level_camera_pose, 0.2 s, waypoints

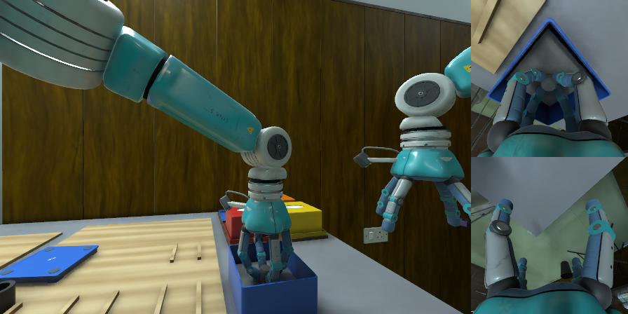R 323 113 312, -1 100 0, 98 1 20, 126, tips 0 -73 123, 72 0 123, 0 72 124, -73 0 123. L 54 199 317, 1 100 -1, -19 1 98, 19, tips 0 16 123, 17 0 123, 0 -17 123, -16 0 123. Base. Head 0 0. Camera 244, 0 0 100, 100 0 0
R581528328499600500598501520126t500500500i500500500m500500500r500500500 L513550329501600499481501598019t500500500i500500500m500500500r500500500 B500500500 E500500

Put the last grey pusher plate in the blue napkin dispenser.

Rt500501500 L513550329502600499482501598023t500503500i503500500m500497500r497500500 B499500500
